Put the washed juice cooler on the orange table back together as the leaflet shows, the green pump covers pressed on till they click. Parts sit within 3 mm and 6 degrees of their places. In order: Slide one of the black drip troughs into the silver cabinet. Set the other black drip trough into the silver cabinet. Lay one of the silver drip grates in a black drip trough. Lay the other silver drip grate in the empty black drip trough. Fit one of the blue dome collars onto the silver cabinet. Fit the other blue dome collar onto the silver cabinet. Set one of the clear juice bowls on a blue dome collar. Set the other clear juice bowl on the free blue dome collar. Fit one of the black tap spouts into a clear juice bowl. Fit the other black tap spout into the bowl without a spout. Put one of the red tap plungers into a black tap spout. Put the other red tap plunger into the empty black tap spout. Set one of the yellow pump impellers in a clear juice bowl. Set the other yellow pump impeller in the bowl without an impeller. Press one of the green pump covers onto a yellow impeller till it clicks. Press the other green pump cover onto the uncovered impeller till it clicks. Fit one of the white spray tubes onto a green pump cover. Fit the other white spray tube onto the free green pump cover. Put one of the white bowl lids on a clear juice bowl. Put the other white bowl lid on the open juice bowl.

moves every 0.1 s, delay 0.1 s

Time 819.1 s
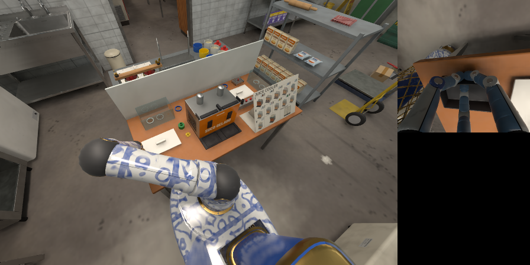C557 R428716315505599486517513598003t500492647i508504646m490507646e440585284

Rt500489499i507505500m491504500
Rt500484499i512508500m486507501
Rt500489500i510507501m485507501
Rt500496501i505503501m487506502
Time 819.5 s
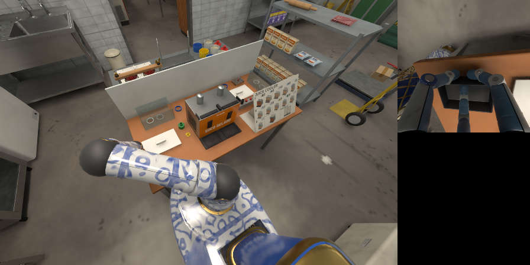C557 R428716315505599486517513598023t500480646i516509646m483510645e440585284

Ri501500501m491505502
Ri499499500
Rt500501500
hold
Rm497502502
R500500500502499499500t500499500i501501500m501500501
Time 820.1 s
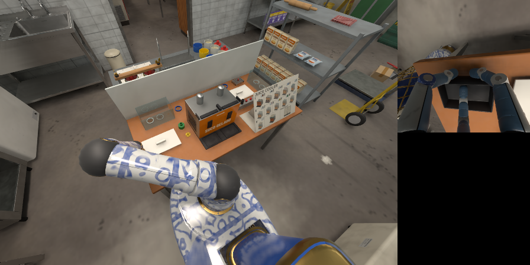C557 R428716315505599486517513598031t500479647i518510647m475514646e440585284

R500499500505497498500m503499501
R499498499509495497500m504499500
R499497498511494496500m505498500
R500497498511495495500m504498500
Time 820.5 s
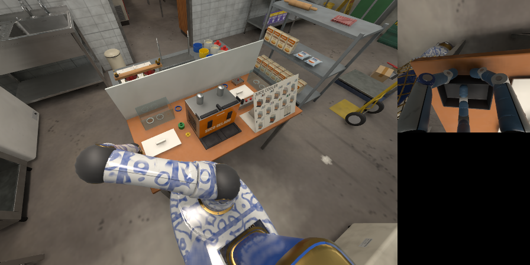C557 R428715316509599494513505599031t500478647i519511647m477513647e439585278

R500498499509496496500
R500499499505497498500
R500499500502499499500
hold
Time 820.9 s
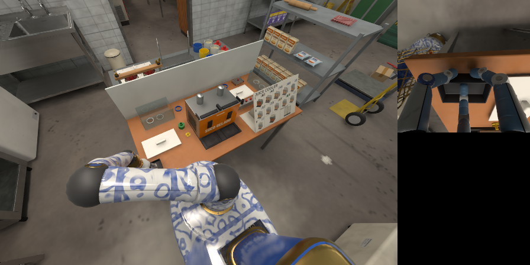C557 R428714316514599507506492600028t500478647i519511647m481511647e439587267

R500500500
hold
Rt500506500i496497500m504497500
hold
Rt500506500i496497500m504497500
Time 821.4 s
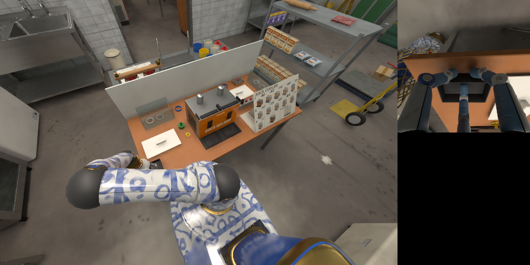C557 R428714316514599507506492599026t500479647i519511647m482511647e439587266

Rt500506500i495498500m505498500
Rt500506500i495498500m505498500
Rt500506500i495497500m505497500
Rt500506500i495497500m505497500
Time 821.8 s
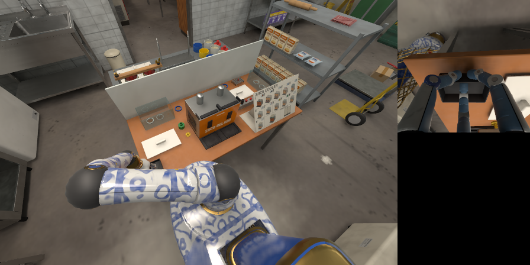C557 R428714316514599507506492599012t500488647i513508647m487508647e439587266

Rt500506500i495497500m505497500
Rt500505499i495497499m500500499
Ri495497500
Rt500507496i494496496m509494495
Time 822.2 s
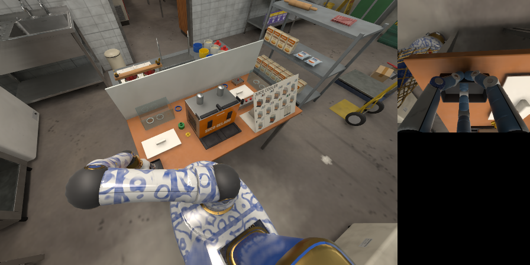C557 R428714316514599507506492599003t500492648i508505647m490507648e439587266

Rt500514492i485491489m519488489
Rt500521487i477486481m527483481
Rt500522485i475486479m528483478
R500493500t500522486m527483479
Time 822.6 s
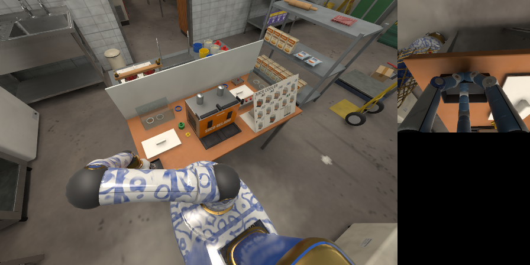C557 R428714316514599507506492599000t500494647i506503646m491506647e439587266

R500482499i476486480
R504475501500498500500
R512473505499496500500t500521486
R526478511498492500500e510475511
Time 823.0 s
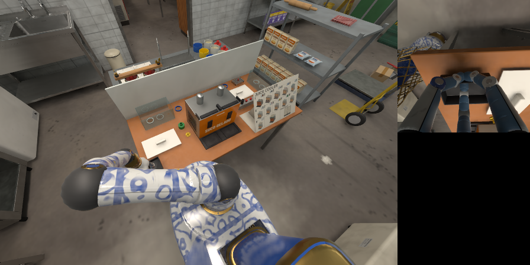C557 R429708316514599508505492600000t500495646i506503646m492506647e441582265

R542485517497487500500
R551490521497483500500
R555491523496482501500
R556492524496482501500
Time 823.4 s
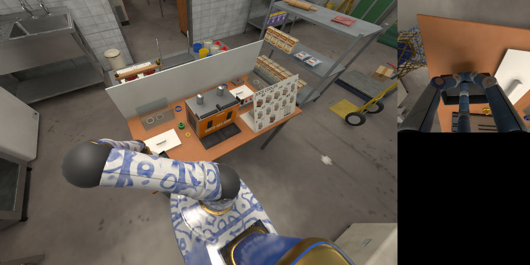C557 R445701322512599506486496599000t500495646i506503646m492506647e447569277

R556493524497482501500
R557493523497482500500
R558493524497481500500
R558494524497481501500
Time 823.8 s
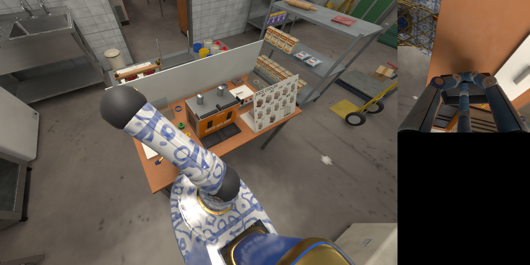C557 R470698332508600503460501592000t500495646i506503646m492506647e463558304

R557495523497482501500
R558496523497482501500
R558497523497482501500
R558497524497482502500
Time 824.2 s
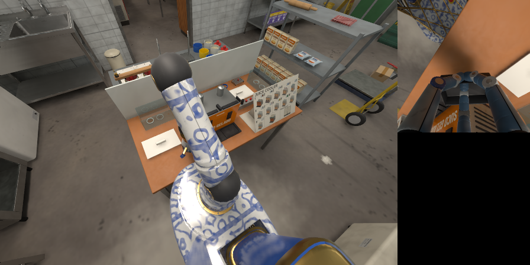C557 R494695341505600500435503576000t500495646i506503646m492506647e488553325

R557497523498482502500e546501516
R558497523498482501500e542503513
R557498523498482501500e542504511
R558499523498482502500e542507509
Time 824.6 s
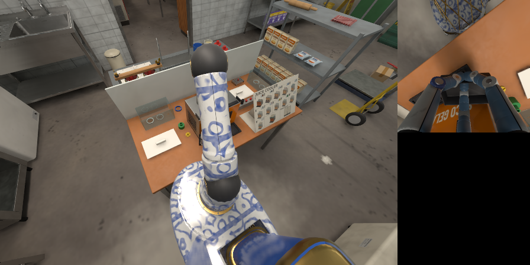C557 R519694351502600497417504555000t500495646i506503646m492506647e510553333

R558499522499482502500e541509507
R557499522499482502500
R556500523499482502500
R554500522499483502500
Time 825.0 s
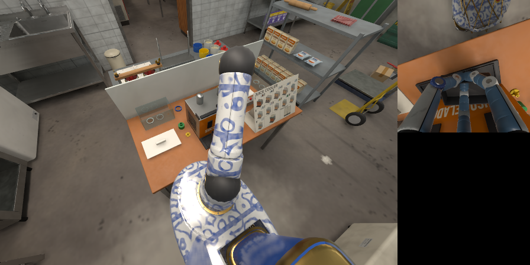C557 R544694361499600494404501529000t500495646i506503646m492506647e529557336

R548500518499485502500
R537500514500488502500
R527500511500491501500
R516500507500495500500
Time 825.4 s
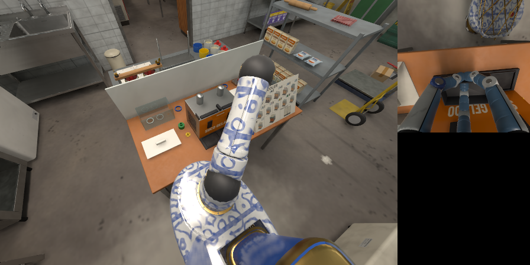C557 R565694369496600491400497507000t500495646i506503646m492506647e544563337

R506500503501498500500
hold
hold
hold
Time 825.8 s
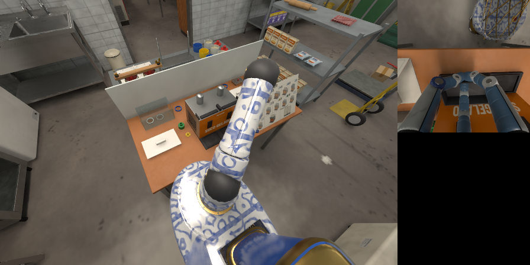C557 R569694371496600491400496502000t500495646i506503646m492506647e547565338

hold
R496507507500502500500
R492515514500503500500
R491518517500504500500
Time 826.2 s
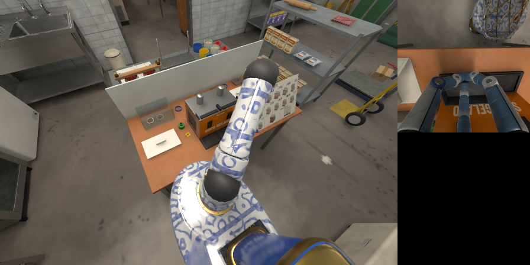C557 R569696372496600491400497503000t500495646i506503646m492506647e546566339

R491517516501504499500
R491517516501504499500e491518514
R491517516501504500500
R494513510
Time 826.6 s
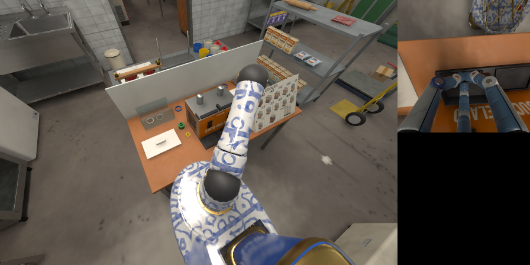C557 R565704379497600492400497509000t500495646i506503646m492506647e543574345

R498507503
R500504500
R501504500
R502503501
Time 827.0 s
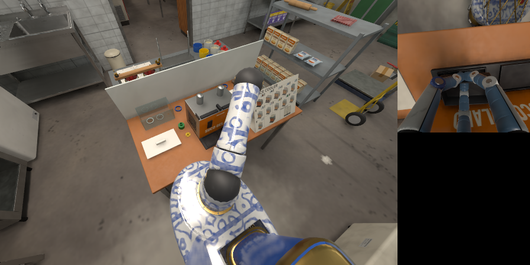C557 R563708382496600492401497511000t500495646i506503646m492506647e543578347

R503501502501500499500
R501502501502500496500
R498503499503500494500
R497502500503500496500
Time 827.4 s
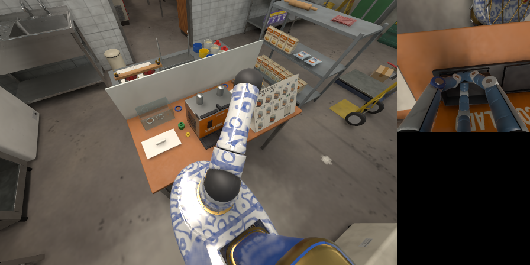C557 R564709382499600493401500510000t500495646i506503646m492506647e542579348

R497501502
R498502501503500501500
R499504499505500503500
R500505499506500504500
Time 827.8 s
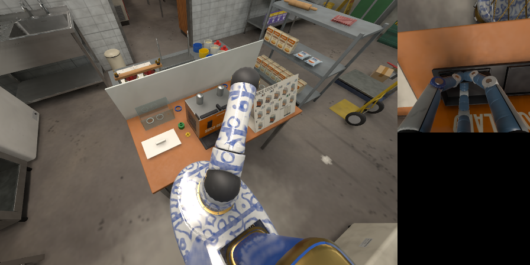C557 R564710383502600498401502511000t500494647i506502646m492505646e541578348

R500505499505499503500
R500502499503499502500
R499500500
hold
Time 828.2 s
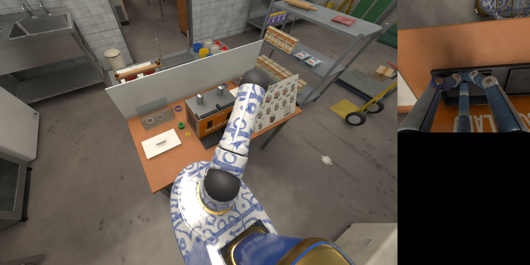C557 R564712382498600504401498510000t500494647i506502646m492505646e548577345

hold
Rt500511493i487493491m514491491
Rt500501500i499500500m501500500
Rt500499500i501501500m499500500
Rt500499500i501501500m499501500
Rt500499499i501501499m499501499
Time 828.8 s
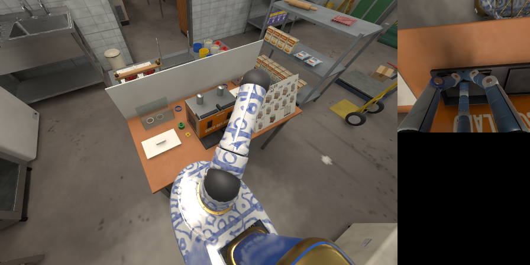C557 R564712382498600505401497510002t500492647i508503646m490506647e548577345

Rt500498499i502502499m498502499
Rt500490499i507506500m493504499
Rt500485499i512509500m491505500
Rt500486499i512510500m494503500
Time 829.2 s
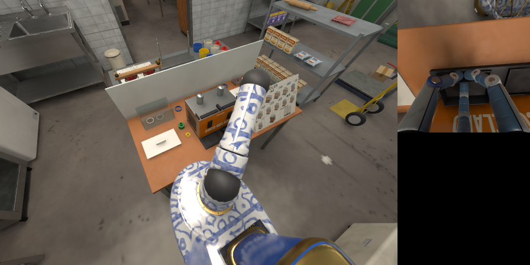C557 R564712382498600505401497510009t500488646i511504645m488508646e548577345

Rt500495501i506505501
Rt500501501i500500501
hold
Rt500502500
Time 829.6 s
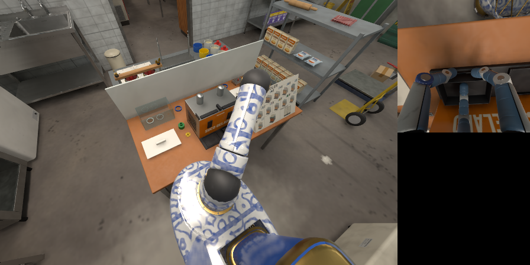C557 R564712382497600505401497510029t500477647i521512646m482511646e548577345

hold
hold
R500489500t500499500m499500500
R500477500
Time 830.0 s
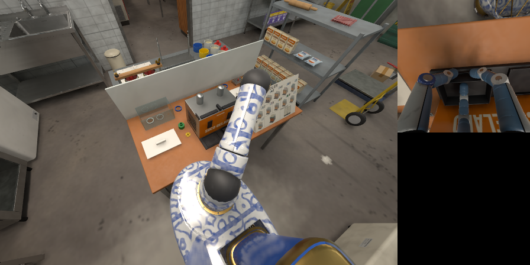C557 R564711382497600505401497510026t500479647i519511646m482511646e548577345

R500465500
R500457500
R500450500
R500446500e484466479
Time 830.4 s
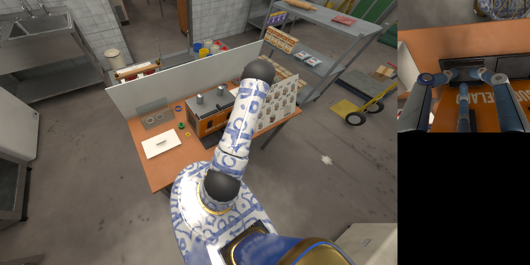C557 R564695382498600505401497510027t500478647i519511646m481511646e545567339

R500444500
R500444500
R500444500
R500445500
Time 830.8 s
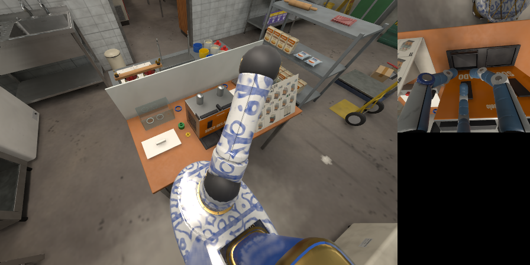C557 R564671382498600505401497510027t500478647i519511646m481511646e539552329

R500447500
R500451501
R500462501
R500474500
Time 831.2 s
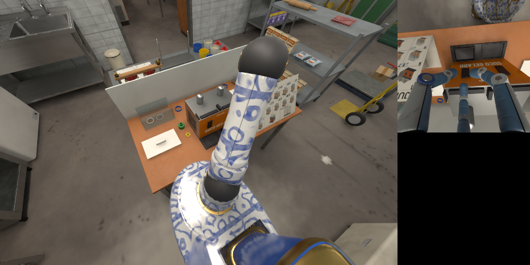C557 R564649383498600505401497510027t500478647i519511646m481511646e534543318

R500487500
R500496500500500500500
hold
hold
B500499500
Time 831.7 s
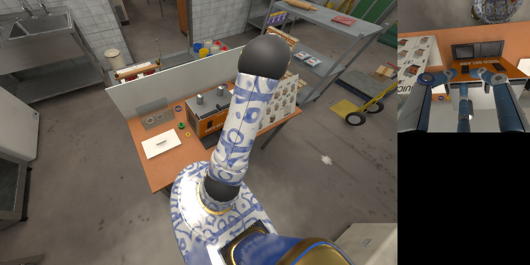C557 R564644382498600505401497510027t500478647i519511646m481511646e533541316

B503493500
B507483500
B511472499
B515462499
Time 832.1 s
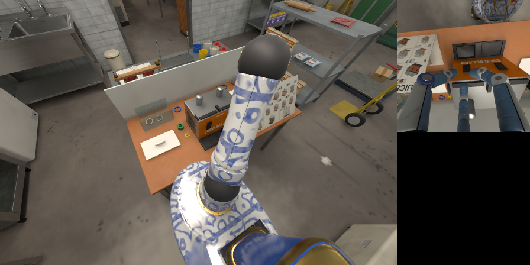C557 R564643383498600505401497510027t500478647i519511646m481511646e534541316

B519454499
B522448499
B523444499
B523443498
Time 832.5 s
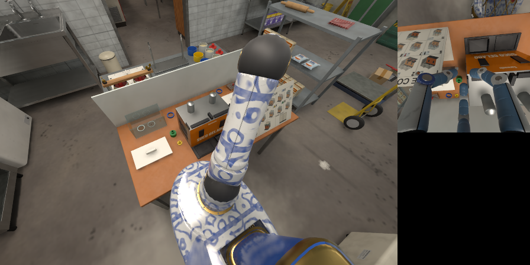C557 R564644382498600505401497510027t500478647i519511646m481511646e534541316

B523444498
B521447499
B518454499
B515463499
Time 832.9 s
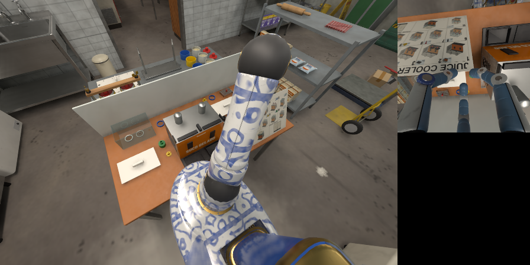C557 R564644382498600505401497510027t500478647i519511646m481511646e533542315

B511473499
B506485500
hold
hold
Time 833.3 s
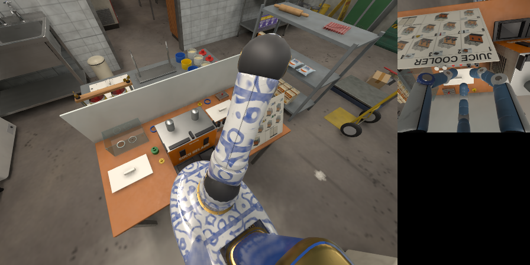C557 R564644382497600505401497510027t500478647i519511646m481511646e533542315

hold
hold
hold
hold
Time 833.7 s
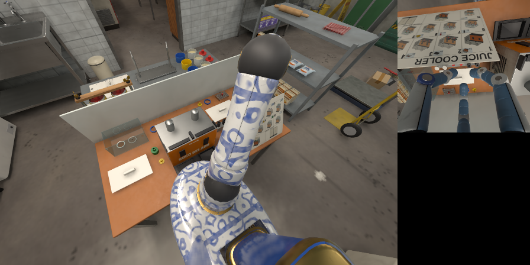C557 R564644382498600505401497510027t500478647i519511646m481511646e533542315

R493491502500509500500
R483484504499519501500
R470484507499526502500
R459488511499530502500
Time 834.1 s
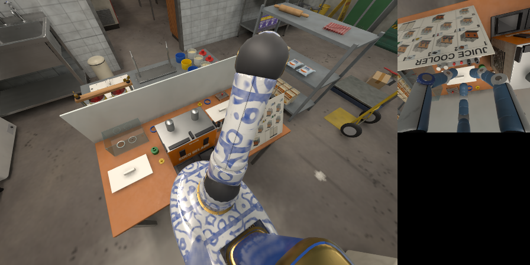C557 R560640383498600505403497524027t500478647i519511646m481511646e531540315

R452492512498532501500
R449495512498532501500
R447498513499533502500
R446501514499533502500
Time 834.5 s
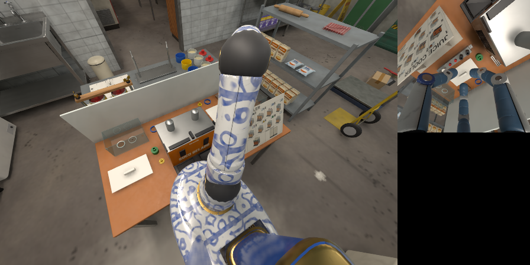C557 R541636388499600504425497566027t500478647i519511646m481511646e522540315

R447506513499533502500
R449511512499532502500
R453516512499532502500
R455520511499533501500
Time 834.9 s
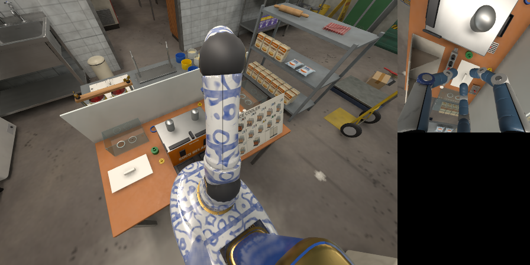C557 R518639394499600503466497594027t500478647i519511646m481511646e512542319

R457524511499533501500
R458527510499532501500
R461530510500532501500
R461532510500533501500
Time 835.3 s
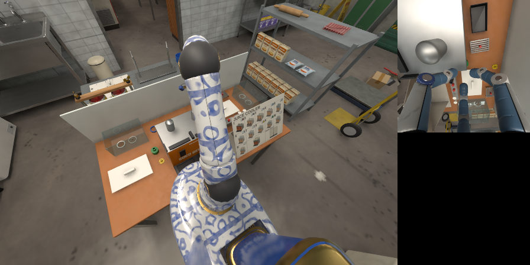C557 R498649399500600501515499599027t500478647i519511646m481511646e500550326

R462535509500533501500
R463537509500532501500
R465539509500532501500
R466541509500533501500
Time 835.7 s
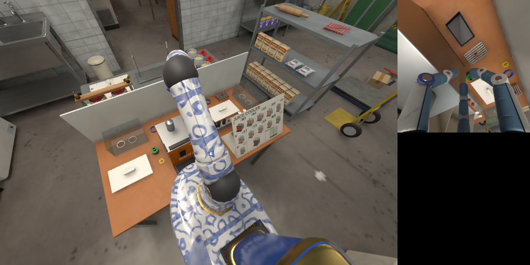C557 R482664404501600500561499579027t500478647i519511646m481511646e487561333

R466542509500533501500
R467543509500532501500
R470543508501531500500
R473540507501529500500
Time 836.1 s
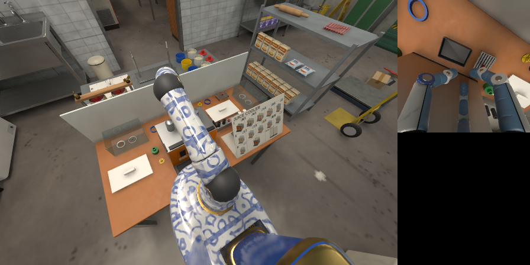C557 R466683408501600499591500541027t500478647i519511646m481511646e476579339

R479531506501522501500
R486521505500515501500
R494510503500508501500
hold
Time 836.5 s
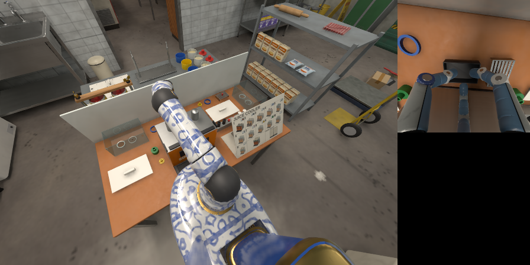C557 R457697410501600499600499507027t500478647i519511646m481511646e471595341

R501500500501500500500
hold
R500501500
R500508500
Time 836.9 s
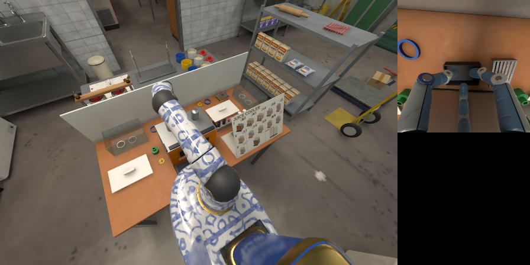C557 R456698410501600500600499505027t500478647i519511646m481511646e470595341

R499517500
R499523500
R499525499
R499523499
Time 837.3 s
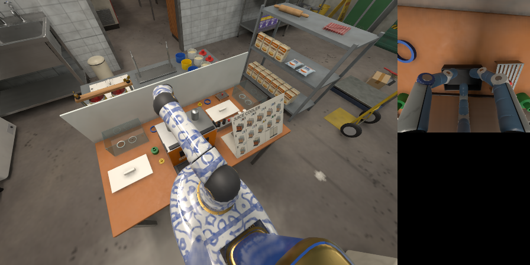C557 R456704410501600499600499505027t500478647i519511646m481511646e470600342

R499520500
R500516500
R501512500
R501506500
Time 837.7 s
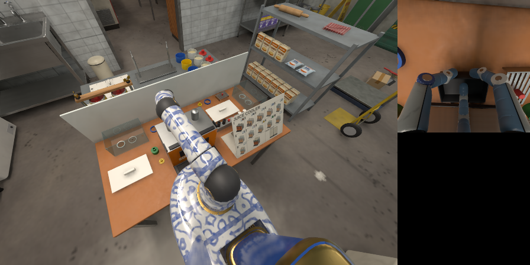C557 R456713410501600499600499506027t500478647i519511646m481511646e471607344

R500502500
hold
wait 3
R501499500
hold
